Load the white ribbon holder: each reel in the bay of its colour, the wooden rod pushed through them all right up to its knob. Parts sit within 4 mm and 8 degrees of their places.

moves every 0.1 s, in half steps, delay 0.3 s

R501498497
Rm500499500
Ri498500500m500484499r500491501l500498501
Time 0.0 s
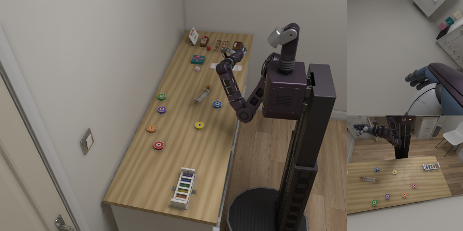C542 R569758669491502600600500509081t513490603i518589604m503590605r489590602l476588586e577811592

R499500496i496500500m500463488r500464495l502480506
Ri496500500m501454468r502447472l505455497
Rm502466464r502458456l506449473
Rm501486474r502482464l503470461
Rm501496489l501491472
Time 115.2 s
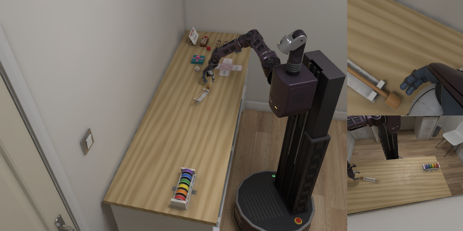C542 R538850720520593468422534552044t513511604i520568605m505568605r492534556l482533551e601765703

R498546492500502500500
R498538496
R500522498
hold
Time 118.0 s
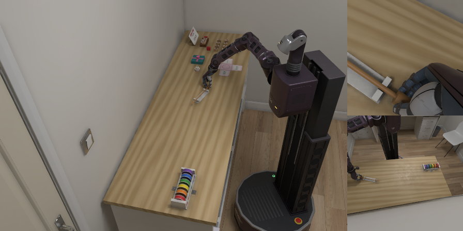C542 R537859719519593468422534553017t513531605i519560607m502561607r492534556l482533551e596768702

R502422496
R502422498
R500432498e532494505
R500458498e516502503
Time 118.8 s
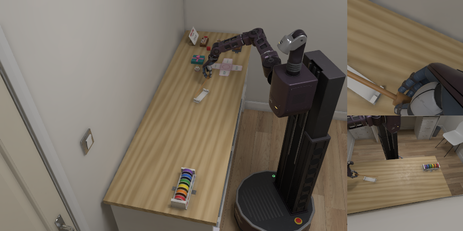C542 R537838719519593468422534553017t511531605i519560607m502561607r492534556l482533551e607763704

B500501499
B498508495
R500498496 B495520487
B492534478
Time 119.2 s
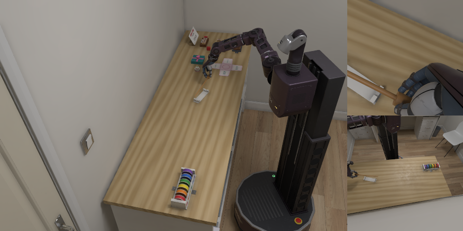C542 R537838719519593468422534553017t511531605i519560607m502561607r492534556l482533551e607763704

B489546471
B488555466
B487559463
B487559462
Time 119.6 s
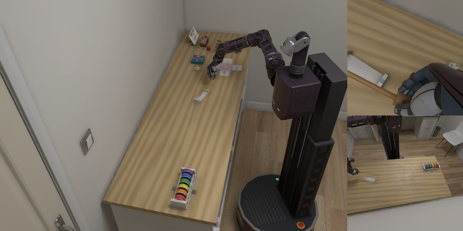C542 R547839714518593467425535556017t511531605i519560607m502561607r492534556l482533551e615763698

B488553466
B490546471
B492534478
B495520487
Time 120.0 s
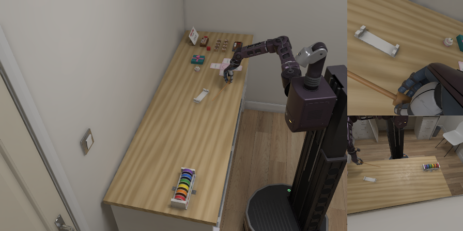C542 R572838699514593466431534564017t511531605i519560607m502561607r492534556l482533551e636763677

hold
hold
hold
hold
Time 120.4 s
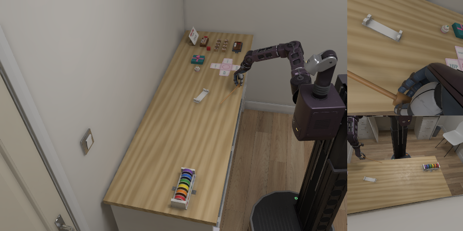C542 R584838691512593465435534568017t511531605i519560607m502561607r492534556l482533551e648763663

hold
hold
hold
hold
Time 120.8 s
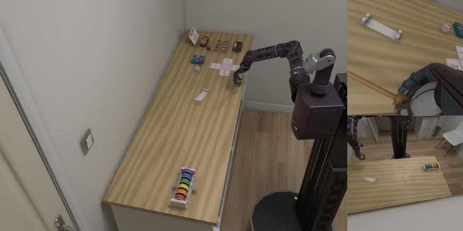C542 R583839692512593465435534568017t511531605i519560607m502561607r492534556l482533551e648763663

hold
hold
R494500487505496505500
R485502472510494513500
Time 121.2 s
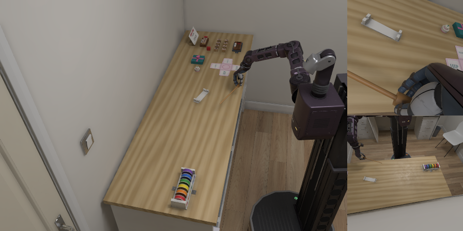C542 R583838692512593465435534568017t511531605i519560607m502561607r492534556l482533551e648763663

R469508446513490520500
R453512423516488524500
R442516406516486524500
R439516401514488524500
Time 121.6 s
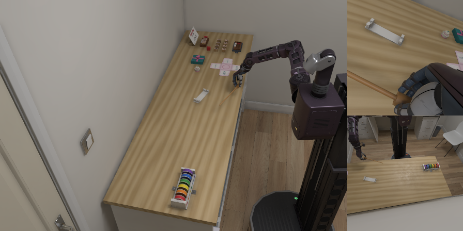C542 R581839689508595470431527567017t511531605i519560607m502561607r492534556l482533551e650763663

R437518399512488522500
R437516399512488522500
R437518401512490522500
R435516401510490525500
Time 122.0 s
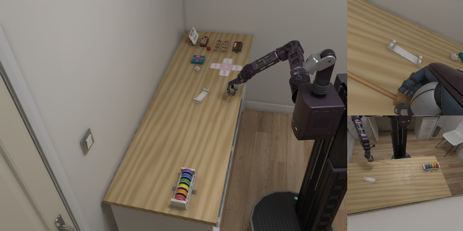C542 R569842670494598481422508562017t511531605i519559607m502561607r492534556l482533551e649763663

R435516401510490523500
R437516401510490523500
R437516403510490523500
R437516403508490523500e403530476
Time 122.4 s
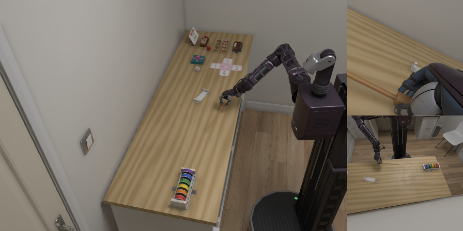C542 R555846650480597487418490556017t511531605i519559607m502561607r492534556l482533551e637768663

R439518403508488523500e401534466
R437516403508488523500e406538459
R439518403508490523500e411546450
R439518403508490525500e418550443
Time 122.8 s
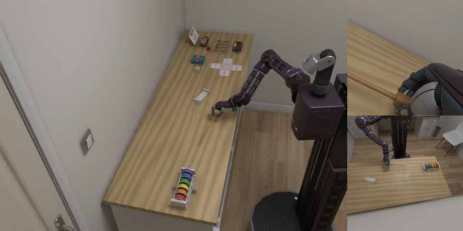C542 R541850630465593492417473549017t511531605i519559607m502561607r492534556l482533551e618774660

R441518402508490525500e427552437
R441518402508488525500e434554432
R447516412509488527500
R457512424506488525500e470556444
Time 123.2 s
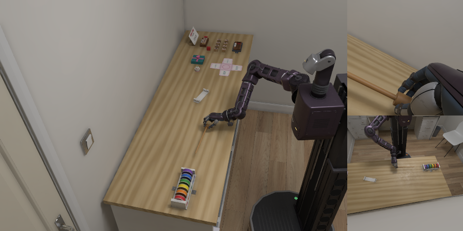C542 R527853611450587494419457540017t511531605i519559607m502561607r492534556l482533551e599783650

R471510446504490522500e490548461
R485506468503492518500e498534476
R496502487e500518490
Re502506498
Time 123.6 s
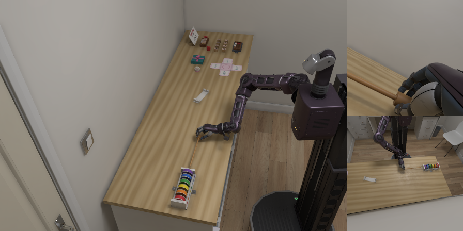C542 R516856593436577493425441531017t511531605i519559607m502561607r492534556l482533551e588794637

R500498498
hold
hold
R501498494500504500500
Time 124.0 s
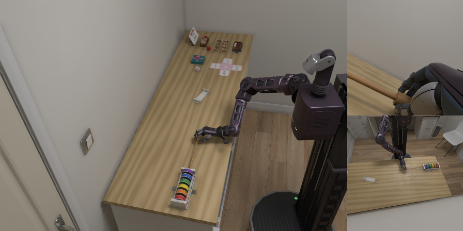C542 R515857591432573492428436528017t511531605i519559607m502562607r492534556l482533551e588799634

R501498492500506500500e503512495
hold
R501500496
R501498492
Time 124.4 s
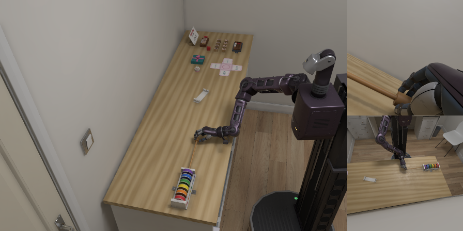C542 R514857590432573493429436529017t511531605i519559607m502562607r492534556l482533551e587799633

R499498484e501510494
R497498480
R497500482
hold
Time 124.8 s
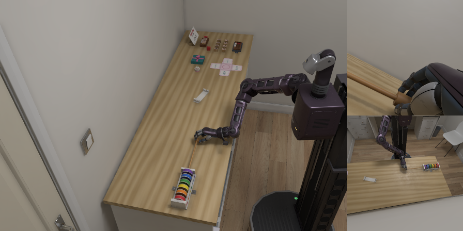C542 R514857589432573494429436530017t511531605i519559607m502562607r492534556l482533551e588801633

R501498494
R502498498
hold
hold
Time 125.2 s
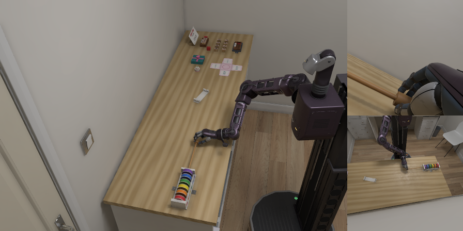C542 R514857586432573494429436530017t511531605i519559607m502562607r492534556l482533551e587802631

hold
R502500500
hold
hold
R502498500
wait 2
R497498484e501510492
R494498466500502498500e501520482
R492500453
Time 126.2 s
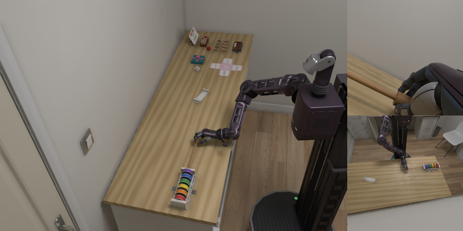C542 R514857587432573494429436530017t511531605i519559607m502562607r492534556l482533551e587802631

R489500445e492526463
R486498438e491530457
R485498432e494534450
R484498428e493532444
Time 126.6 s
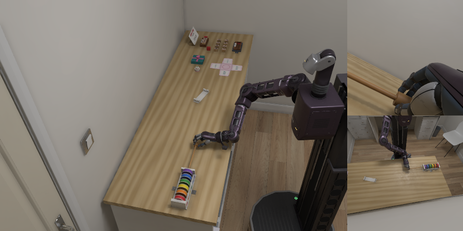C542 R512857580433574495429437531017t511531605i519559607m502562607r492534556l482533551e587805627

R484500426
R484500428e494526438
R484498428e495524436
R487498431e492516439
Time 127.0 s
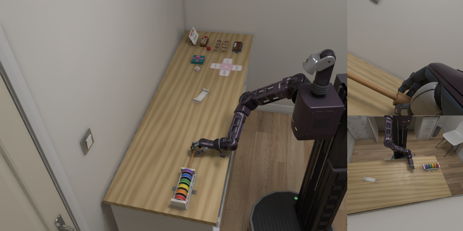C542 R508857566433574495429437531017t511531605i519559607m502562607r492534556l482533551e585812617

R488498437e488508441
R489500445e490502449
R490500455
R494500464
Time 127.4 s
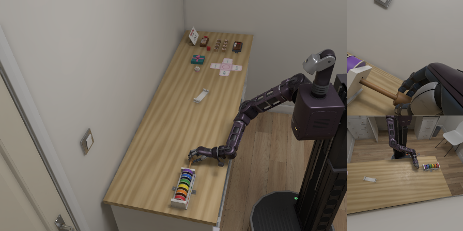C542 R505857551433574494429437531017t511531605i519559607m502562607r492534556l482533551e583816604

R496500474
R497500484
hold
hold
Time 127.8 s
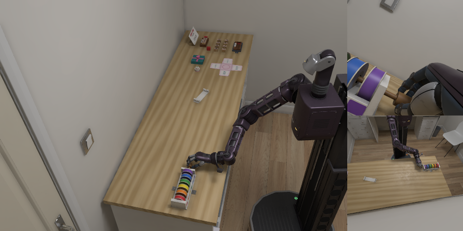C542 R503857543433574494429437531017t511531605i519559607m502562607r492534556l482533551e581817594

hold
R501498494
R500496490
R498496488
R498498488
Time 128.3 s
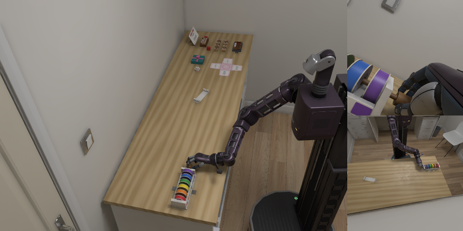C542 R502857542433574494429437531017t511531605i519560607m502562607r492534556l482533551e581817592

R498500490
R500498490
R501498494
hold
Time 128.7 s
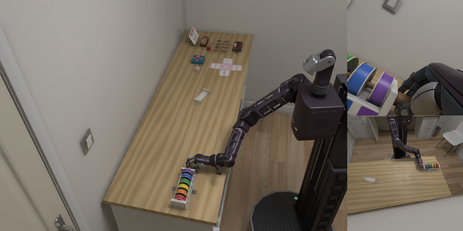C542 R502857540433574494429437531017t511531605i519560607m502562607r492534556l482533551e581817590

hold
R501500496
R501500492
hold
R501498496
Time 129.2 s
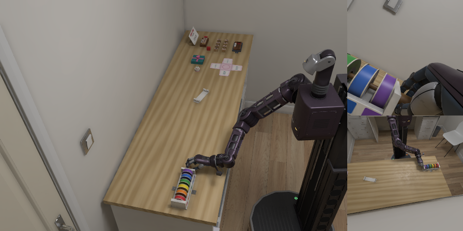C542 R501857539433574494429437531017t511531605i519560607m502562607r492534556l482533551e581817589

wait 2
Rt500503499i500496499m500496499
Rt501500500i501500500m500499500
Rt500498500i500502500m500502500
Rt500497500i500505500m500505500
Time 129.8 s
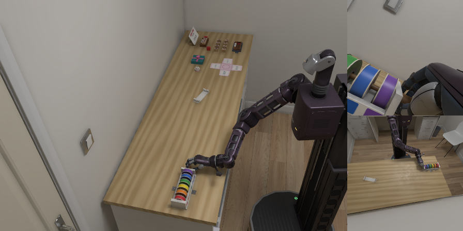C542 R501857538433574495429437531017t511531605i519559607m502562607r492534556l482533551e581817588

Rt500486499i500510499m500510499
Rt501475499i500522498m501518498
Rt502479499i501522497m502512498
Ri501517497m503502499
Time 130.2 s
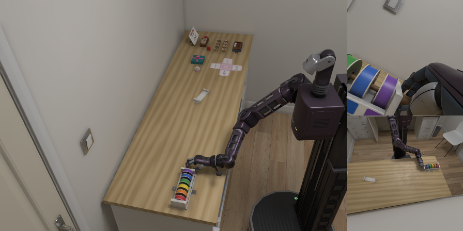C542 R501857538433574494429437531022t511528605i519561606m502564608r492534556l482533551e581817588

Rt502493499i501498500
Rt502493500i500490502
Rt502493500
Rt502492500
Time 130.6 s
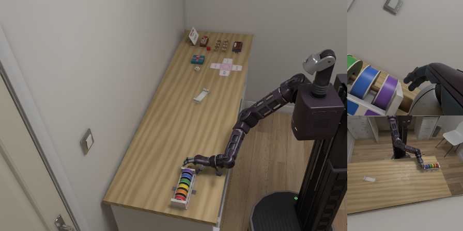C542 R501857538433574494429437531060t511509605i519585604m504578606r492534556l482533551e581817588

Rt503492500i500498500
Rt503491500
Rt503491499m500499499
hold
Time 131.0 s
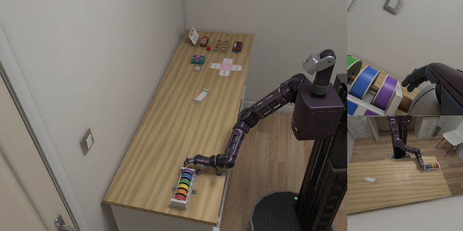C542 R501856538433574495429437531055t512507605i520575606m505575606r492534556l482533551e581817588

R508494497t503490499
R520478499500500498500
R527460514499500492500e509506543
R527446538495500485500t500501500e521512563
R518442562494500479500t498506501e526512573
R506448574494500477500e516496572
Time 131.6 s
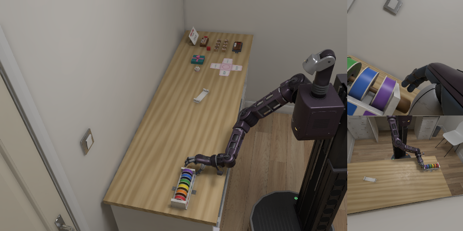C542 R503855538433574494428438531062t514499604i520574606m505574605r492534556l482533551e581817590

R497460569494500477500
R495472554495500481500t499502500
R495484533498500486500
R498492512
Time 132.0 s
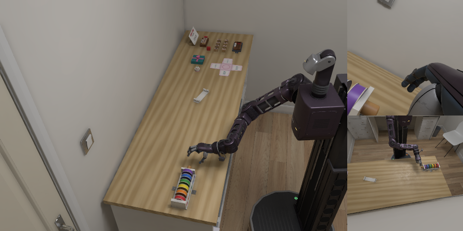C542 R507844549444582491420449533060t513502605i520574606m505574605r492534556l482533551e585818604

hold
hold
hold
hold
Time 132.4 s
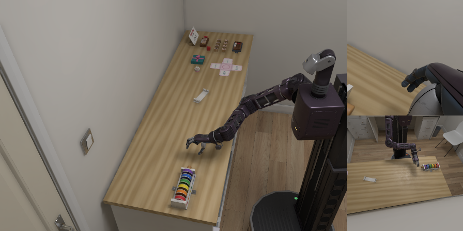C542 R506840557453588489415459534058t512504605i520574606m505574605r492534556l482533551e584814612

hold
hold
hold
hold
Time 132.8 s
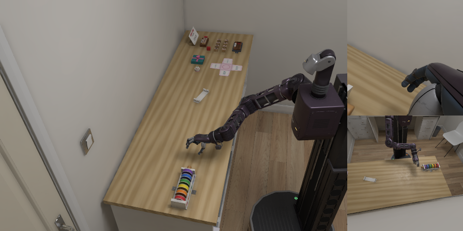C542 R506840557453588489415459534058t512504605i520574606m505574605r492534556l482533551e584814612

hold
hold
hold
hold
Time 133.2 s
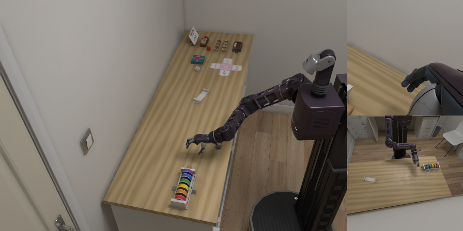C542 R506840557453588489415459534058t512504605i520574606m505574605r492534556l482533551e584814612

done
